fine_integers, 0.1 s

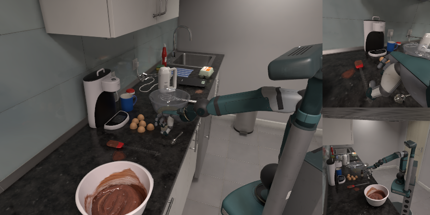R 427 358 121, 4 64 -77, 100 3 8, 29, tips 16 17 107, 16 77 108, 6 43 74. Camera -326 700 675, 80 -38 -47, -43 -90 1
42722,35758,12130,-17811,-18917,-7272,2879,1613,1650,10670,1620,7708,10756,607,4350,7400

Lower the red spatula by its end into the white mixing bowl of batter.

43192,37863,7739,-17769,-18510,-7177,2832,1562,1582,10708,1613,7693,10758,571,4344,7474
